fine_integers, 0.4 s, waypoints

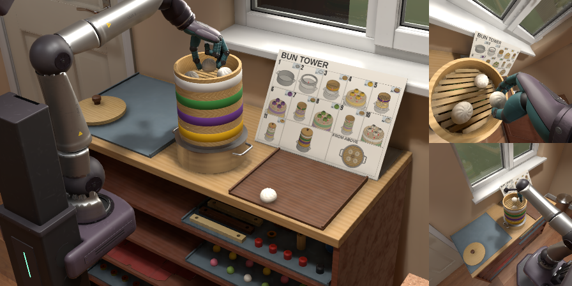R 461 -130 331, -6 -7 -100, 71 -71 1, 36, tips 14 20 125, 24 71 126, 6 71 125, -10 42 59, -22 41 54. Base. Camera -808 -1115 1045, 68 52 -52, 59 -81 -5
46103,-13035,33122,28638,11855,-1276,3637,1430,1969,12458,2385,7100,12561,634,7112,12545,-975,4171,5864,-2165,4089,5351,0,0,0

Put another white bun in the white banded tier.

46161,-13181,30587,28684,11877,-1252,2083,1459,2663,12347,2374,6735,12464,551,6733,12437,-979,4180,5838,-2104,4010,5432,-4,-11,0
